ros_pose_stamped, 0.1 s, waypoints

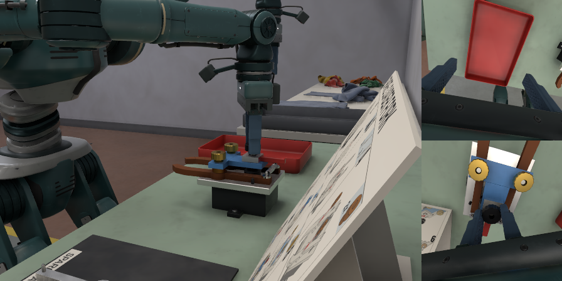R 520 -14 116, 0 0 -100, -45 89 0, 29. L 458 299 231, 0 0 -100, 0 -100 0, 110. Base. Camera 727 -672 294, -40 89 -24, 91 40 -2
right_pose: {position: {x: 0.5201, y: -0.0138, z: 0.1165}, orientation: {x: 0.230, y: -0.973, z: -0.001, w: 0.002}}
right_gripper: {position: 0.0286}
left_pose: {position: {x: 0.4582, y: 0.2994, z: 0.2313}, orientation: {x: -1.000, y: -0.001, z: 0.000, w: 0.000}}
left_gripper: {position: 0.1100}
base: {forward: 0.0000, left: 0.0000, turn_left: 0.000}

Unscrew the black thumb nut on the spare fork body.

right_pose: {position: {x: 0.5197, y: -0.0139, z: 0.1158}, orientation: {x: 0.569, y: -0.823, z: -0.004, w: -0.001}}
right_gripper: {position: 0.0187}
base: {forward: -0.0006, left: -0.0005, turn_left: 0.000}
